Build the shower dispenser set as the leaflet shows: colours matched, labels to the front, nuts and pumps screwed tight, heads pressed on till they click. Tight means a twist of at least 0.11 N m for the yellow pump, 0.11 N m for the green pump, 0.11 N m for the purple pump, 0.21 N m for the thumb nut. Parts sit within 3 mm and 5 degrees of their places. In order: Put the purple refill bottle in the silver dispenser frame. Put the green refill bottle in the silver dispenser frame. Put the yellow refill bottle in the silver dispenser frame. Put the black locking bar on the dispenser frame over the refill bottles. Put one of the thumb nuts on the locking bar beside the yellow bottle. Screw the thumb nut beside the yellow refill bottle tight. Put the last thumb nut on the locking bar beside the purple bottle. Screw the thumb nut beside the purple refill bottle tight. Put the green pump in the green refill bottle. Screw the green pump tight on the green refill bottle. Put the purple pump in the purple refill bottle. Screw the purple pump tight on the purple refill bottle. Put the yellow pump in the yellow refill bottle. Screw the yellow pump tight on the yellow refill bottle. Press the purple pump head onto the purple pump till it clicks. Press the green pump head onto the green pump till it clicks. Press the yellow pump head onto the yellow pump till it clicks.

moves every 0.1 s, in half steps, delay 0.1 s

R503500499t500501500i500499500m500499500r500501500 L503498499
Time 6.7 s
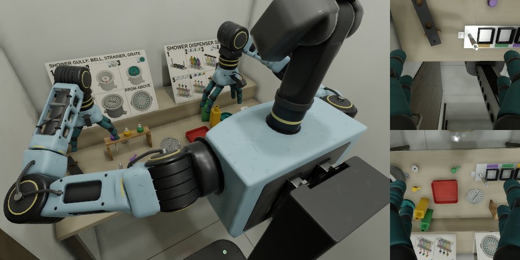C541 R529599405500600500412500452112t519434631i519566631m481566631r481434631e592578434 L425624377500600500588500548112t519566631i519434631m481434631r481566631e430599307

R508504507500506500500t500512500i500488500m500488500r500512500e514494501
R516510519500516500500e533486503
R532522543500536500500t500511500i500489500m500489500r500511500e568478503
R552536568500556500500t500510499i500490499m500490499r500510499e601472499
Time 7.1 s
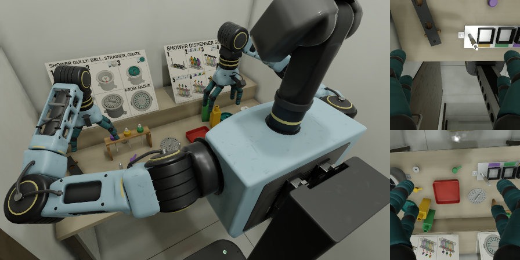C541 R530600406500600500410500456095t519445631i519556632m481556632r481444632e593577434 L424624377500600500588500548112t519566631i519434631m481434631r481566631e430599307

R573548592502576501500t500511500i500490500m500490500r500510500e633464490
R592558605502592501500t500511500i500489500m500489500r500511500e646478480
R602562612499602502500t500512500i500489500m500489500r500511500e643498471
R609566615499606502500t500505500i500489500m500489500r500511500
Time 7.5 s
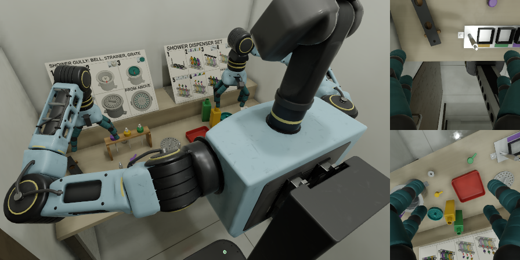C541 R541608420500600500400500494072t519457631i519545631m481545631r481455631e611572433 L425624377500600500588500548112t519566631i519434631m481434631r481566631e430599307

R609568616500608500500t500505500i500496500m500496500r500504500
R608570618501608498500t500503500i500496500m500496500r500504500
R607570620501608498500t500506499i500494499m500494499r500506499
R606570622503608499500t500515497i500479496m500479496r500521496
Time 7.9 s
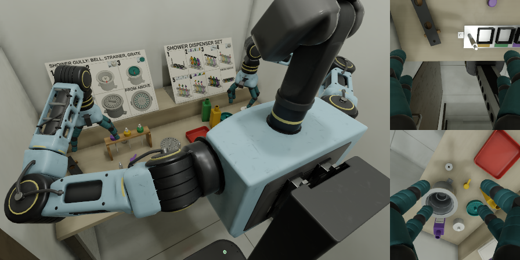C541 R557619438500600499413500550058t519464631i519538631m481538631r481462631e630576427 L425623377500600500588500548112t519566631i519434631m481434631r481566631e430599307

R606570622503608499500t500505499i500492499m500492499r500508499
R605570621503608499500t500496501i500503501m500503501r500497501
R605570621501610496500
R604570623503610497500i500508501m500508501r500492501
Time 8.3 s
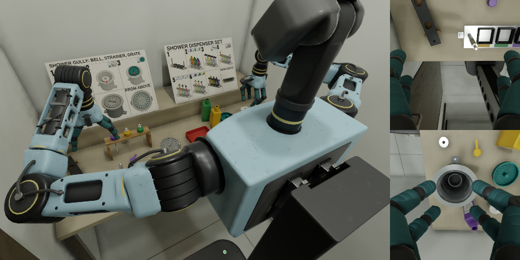C541 R573629457499600499455501589045t519468631i519530631m481530631r481470631e640580421 L425623377500600500588500548112t519566631i519434631m481434631r481566631e430599307

R604570623503608497500
R604570623503608499500
R599568615503602499500
R590568605503594499500
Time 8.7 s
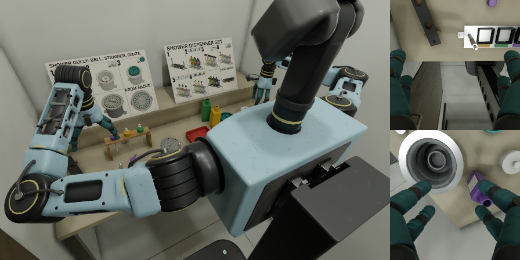C541 R590640476500600499511501599054t519465631i519535631m481535631r481465631e642583420 L425623377500600500588500548112t519566631i519434631m481434631r481566631e430599307

R571562582503574499500
R550550559503552499500
R528534533503532499500
R513518516
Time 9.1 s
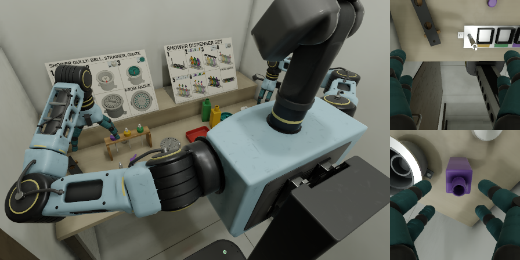C541 R601650488499600498548502588055t519465631i519535631m481535631r481465631e639586422 L425623377500600500588500548112t519566631i519434631m481434631r481566631e430599307

R503508503503506499500
R500502500
hold
hold
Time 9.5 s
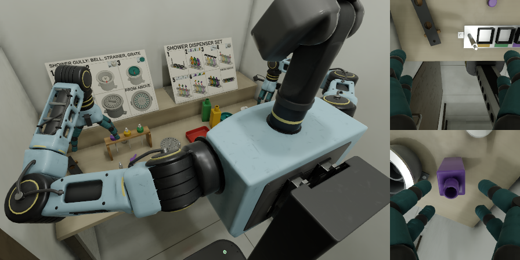C541 R602651490500600499552500585055t519465631i519535631m481535631r481465631e638586423 L425623377500600500588500548112t519566631i519434631m481434631r481566631e430599307

hold
hold
R500498496
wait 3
R499506497
R496518494502498501500
R494536493
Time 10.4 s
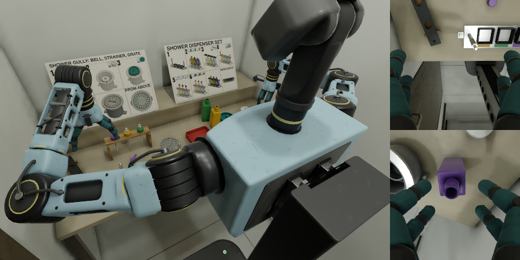C541 R602652490500600500552500585055t519465631i519535631m481535631r481465631e638586422 L425623377500600500588500548112t519566631i519434631m481434631r481566631e430599307

R493552491
R494564493500498500500e487510506
R498568495e484514507
R499556497
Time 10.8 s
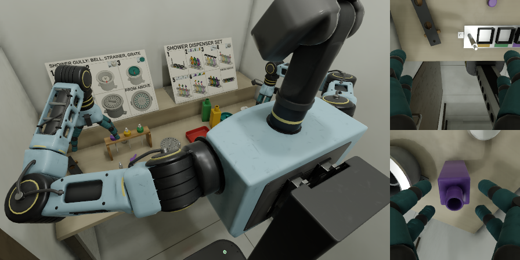C541 R601659489500600500551500586055t519465631i519535631m481535631r481465631e637588423 L425623377500600500588500548112t519566631i519434631m481434631r481566631e430599307

R500542496
R501524498
R501512496
hold
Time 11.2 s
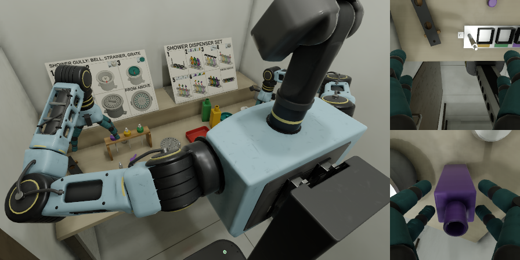C541 R600666489500600500551500586055t519465631i519535631m481535631r481465631e635590424 L425623377500600500588500548112t519566631i519434631m481434631r481566631e430599307

hold
hold
Rt500505500i500495500m500495500r500505500
hold
Rt500505500i500495500m500495500r500505500
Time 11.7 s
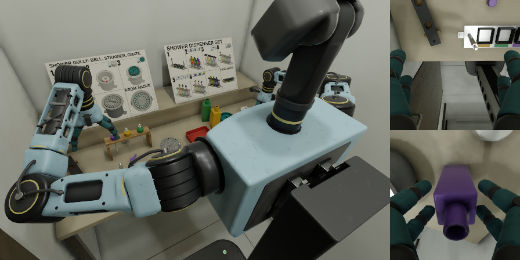C541 R601667489500600500551500586053t519465631i519535631m481535631r481465631e635590424 L425623377500600500588500548112t519566631i519434631m481434631r481566631e430599307

Rt500505500i500495500m500495500r500505500
Rt500505500i500495500m500495500r500505500
Rt500506499i500492499m500492499r500508499
Rt500512497i500481495m500481495r500519495
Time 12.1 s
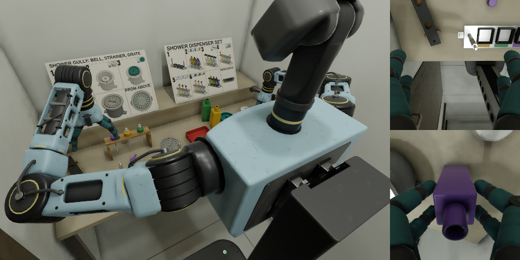C541 R601667489500600500551500586042t519471631i519529631m481529631r481471631e635590424 L425623377500600500588500548112t519566631i519434631m481434631r481566631e430599307

Rt500519494i500471490m500471490r500528490
R501496498 L503500499500502500500
R499484497t500516495i500474491m500474491r500525491 L510504506500510500500e499496508
R497464497t500514496i500476492m500476492r500523493 L520510519500524500500e497490514
R490430492502498501500i500477492m500477492r500522493 L539522542502548501500e496488531
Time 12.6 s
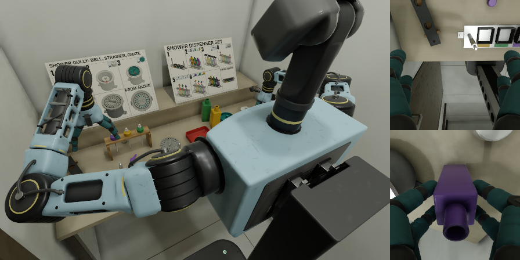C541 R601667489500600500551500586038t519473631i519528631m481528631r481473631e635590424 L425624377500600500588500547112t519566631i519434631m481434631r481566631e430599307

R483400484t500513496i500478493m500478493r500521493 L558534564500572500500e496486548
R469376475500494500500 L578544585502596501500e500488571
R456370463500494500500 L590550598500610500500e508498589
R435388448498490499500t500514496i500476492m500476492r500523493 L591550601503612499500
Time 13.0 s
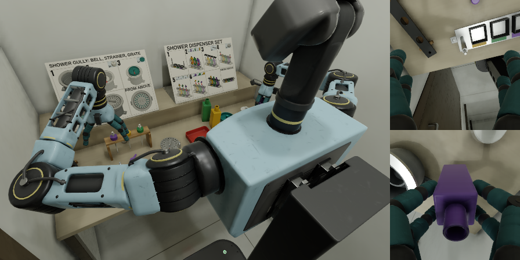C541 R598654487500600501550499587038t519473630i519528631m481528631r481473631e638586422 L433628386500600499599500517112t519566631i519434631m481434631r481566631e429597313

R413416431498488499500t500515496i500475491m500475491r500524492 L585546594503606499500
R391448416498484499500i500474491 L567538574503586499500
R377472404498482499500 L550526552503562499500
R369488396498482499500 L529516529502536501500
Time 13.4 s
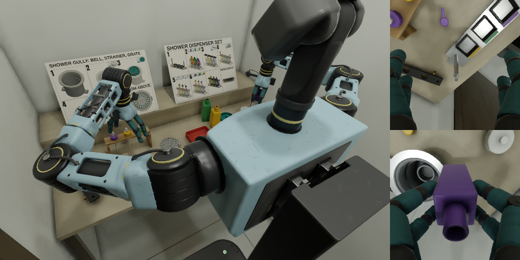C541 R586640479500600501545499589038t519473630i519527631m481527631r481473631e639583422 L446635400500600499592500462112t519566631i519434631m481434631r481566631e432599327

R366502393498482499500 L516508513502518501500
R369520396499482502500e442508531
R378542402499482502500
R392562414499484502500
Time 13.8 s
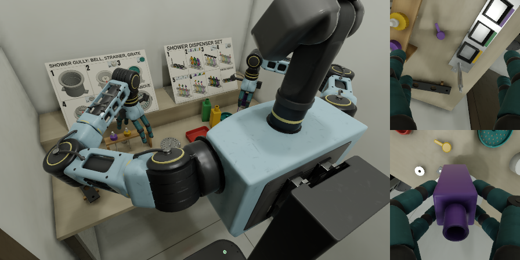C541 R566639464501600501536499593038t519473630i519527631m481527631r481473631e633584426 L450638404500600500585500448112t519566631i519434631m481434631r481566631e434600331

R411574426499486502500
R433568446 L501498498
R453554460499494502500
hold
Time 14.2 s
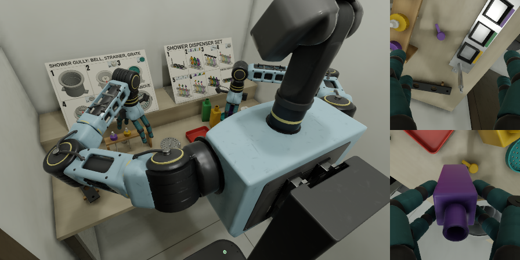C541 R551649453500600501529499596038t519473630i519527631m481527631r481473631e624587430 L450638404500600500585500447112t519566631i519434631m481434631r481566631e434600331

R488516487
hold
hold
hold
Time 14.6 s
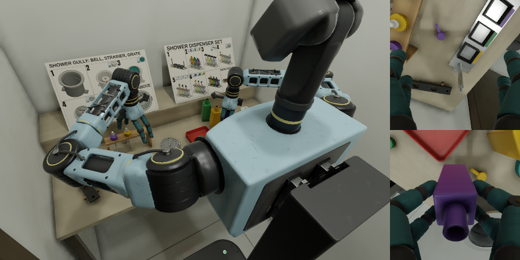C541 R547653450500600501528499596038t519473630i519527631m481527631r481473631e621589430 L450638404500600500585500448112t519566631i519434631m481434631r481566631e434600331

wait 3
L501498496
hold
hold
L501498496
hold
hold
B499499503
B498496513
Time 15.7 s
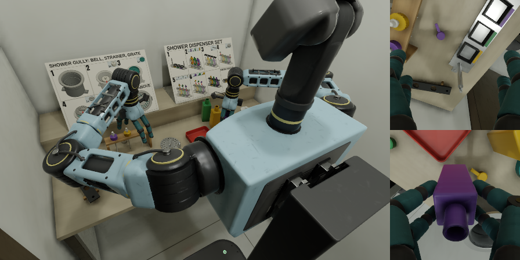C541 R547653450500600501528500596038t519473630i519527631m481527631r481473631e621589430 L450637404500600500585500448112t519566631i519434631m481434631r481566631e434600331

B495491528
B493486542
B491481554
B490478563
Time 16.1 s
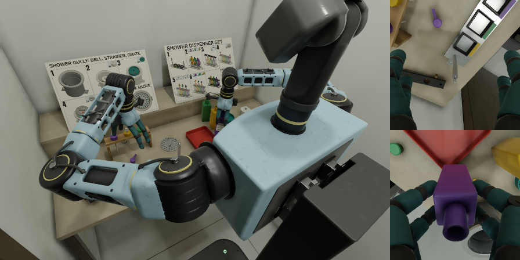C541 R540653449500600501519499598038t519473630i519527631m481527631r481473631e617589435 L447638394500600500590500456112t519566631i519434631m481434631r481566631e437600322

B488476571
B488475575
B488474575
B489475572
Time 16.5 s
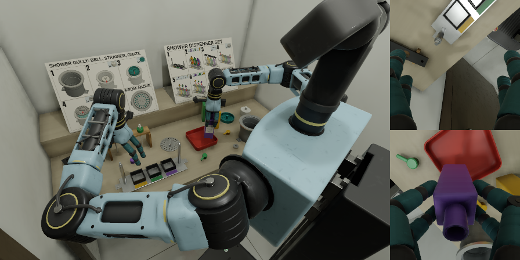C541 R528653445500600500501500600038t519473630i519527631m481527631r481473631e604589446 L446637374500600500596500473112t519566631i519434631m481434631r481566631e451600299

B489477567
B490481559
B492484547
B495489534
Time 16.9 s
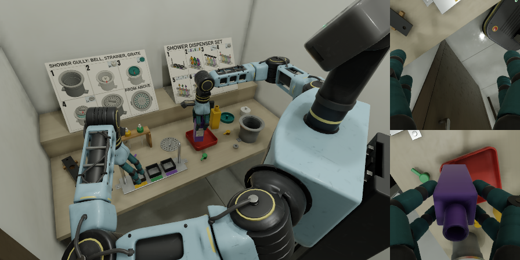C541 R515653438500600500481500598038t519473630i519527631m481527631r481473631e589589454 L449637353500600500600500492112t519566631i519434631m481434631r481566631e468600280

B497494519
hold
hold
hold
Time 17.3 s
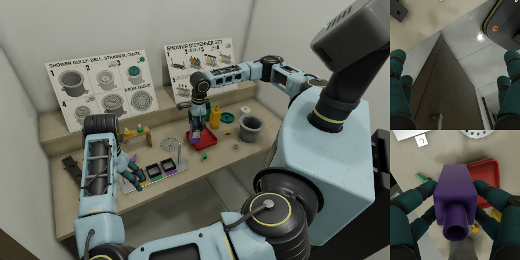C541 R510653435500600500474500597038t519473630i519527631m481527631r481473631e584589456 L450638346500600500600500499112t519566631i519434631m481434631r481566631e474600274

hold
hold
hold
hold
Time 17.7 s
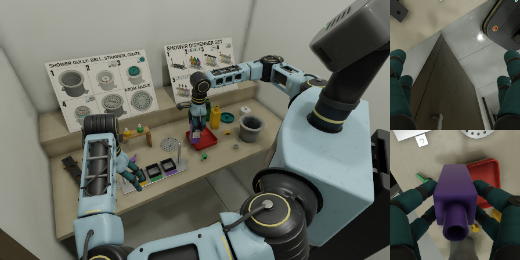C541 R511653435499600500475500597038t519473630i519527631m481527631r481473631e584589456 L450637346500600500600500499112t519566631i519434631m481434631r481566631e474600274

hold
R497486492500498500500
R490468483500496500500
R476436469500494500500
R463410453500490500500
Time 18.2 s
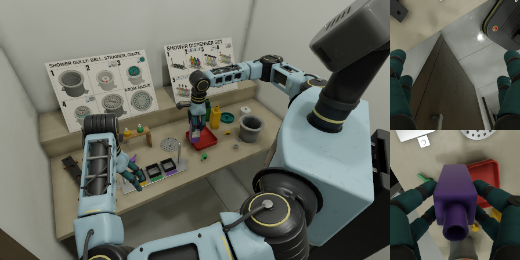C541 R510651434500600500474500596038t519473630i519527631m481527631r481473631e583589456 L450637346500600500600500499112t519566631i519434631m481434631r481566631e474600274

R449386439500486500500
R439380426501484498500
R427392413498480499500e399458457
R418420403498478499500e391466444
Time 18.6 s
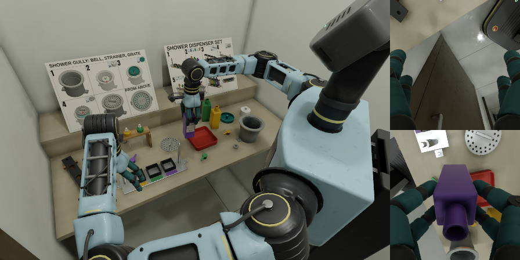C541 R503637427500600500468500595038t519473630i519527631m481527631r481473631e575585454 L450637346500600500600500499112t519566631i519434631m481434631r481566631e474600275

R417468400500476500500e394482436
R420516404500478500500e403504431
R435572420500482500500e425528440
R451612440499486502500e445546450
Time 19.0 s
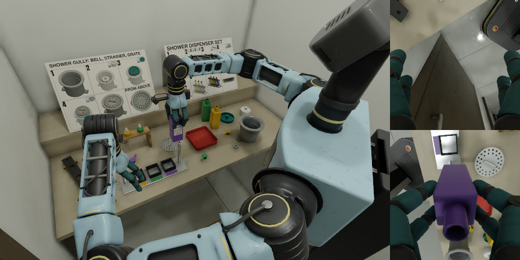C541 R488630411501600500456501590038t519473630i519527631m481527631r481473631e558581445 L450637345500600500600500499112t519566631i519434631m481434631r481566631e474600275

R467636459
R479636472500494504500
R490614483
R496584490
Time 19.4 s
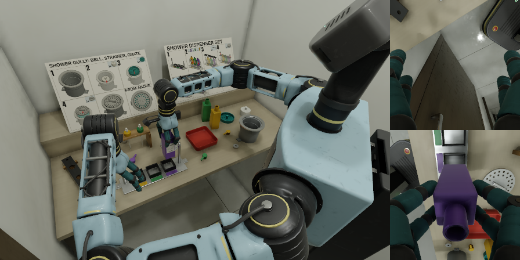C541 R482649404501600500451501587038t519473630i519527631m481527631r481473631e551588438 L450638345500600500600500499112t519566631i519434631m481434631r481566631e474600274

R500550496
R503526499499498502500
hold
hold
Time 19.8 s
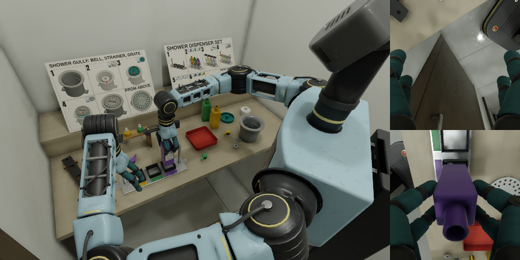C541 R481657403500600500451500587038t519473630i519527631m481527631r481473631e550593436 L450637345500600500600500499112t519566631i519434631m481434631r481566631e474600274

R504500501
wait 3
R504498501
hold
hold
R504500501
R506502502502502501500
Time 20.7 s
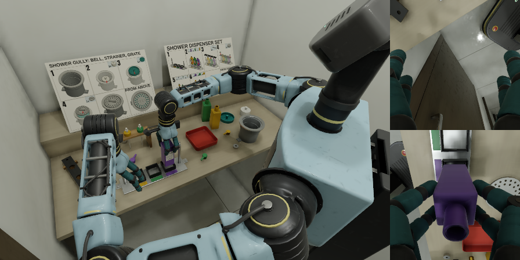C541 R481658403500600500450500587038t519473630i519527631m481527631r481473631e550593436 L450638345500600500600500499112t519566631i519434631m481434631r481566631e474600274

R506506500
R506510500
R504514500
R503514499
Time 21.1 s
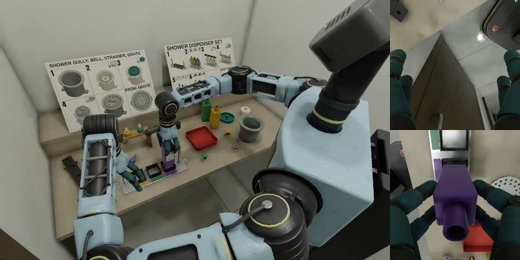C541 R482659403500600501451499587038t519473630i519527631m481527631r481473631e550594437 L450638345500600500600500499112t519566631i519434631m481434631r481566631e474600274

R503514499
R503514499
R502514501
R502516501
